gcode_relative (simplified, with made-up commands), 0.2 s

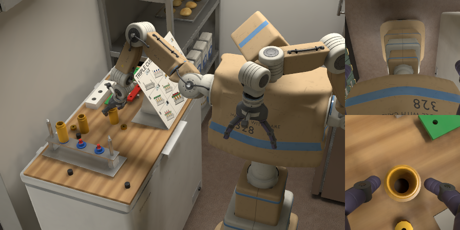R -106 -727 84, -28 -47 -84, -86 51 0, 54, tips 0 -36 146, 0 35 146. L 284 -9 434, 0 0 -100, 0 -100 0, 126, tips 0 75 146, 0 -74 147. Base. Camera 1335 195 1390, -72 -31 -63, -36 93 -5

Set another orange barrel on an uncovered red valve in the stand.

T1 G91 G1 X0.0 Y0.0 Z0.0 A0.0 B0.0 C0.0 S44.2
T1 M100 (thumb) 0.0 5.2 0.0
T1 M100 (index) 0.0 -5.3 0.0
